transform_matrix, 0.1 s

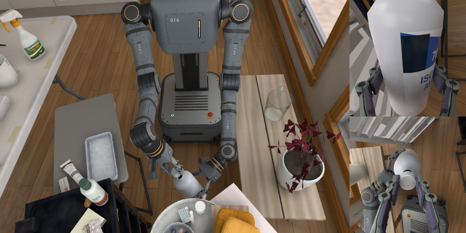R 652 -41 272, 12 35 -93, -8 -93 -36, 32. L 678 6 118, 62 -73 -30, -79 -54 -30, 79. Camera 999 57 1107, -58 -11 -81, -5 99 -9
right matrix: 0.990 -0.078 0.117 0.652 -0.115 -0.928 0.354 -0.041 0.081 -0.364 -0.928 0.272; gripper: 0.032
left matrix: -0.055 -0.785 0.616 0.678 -0.423 -0.541 -0.727 0.006 0.905 -0.301 -0.302 0.118; gripper: 0.079

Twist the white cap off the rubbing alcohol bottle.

right matrix: 0.990 -0.078 0.114 0.651 -0.114 -0.928 0.354 -0.044 0.079 -0.364 -0.928 0.281; gripper: 0.020
left matrix: -0.056 -0.785 0.617 0.678 -0.423 -0.541 -0.727 0.006 0.904 -0.302 -0.302 0.118; gripper: 0.067
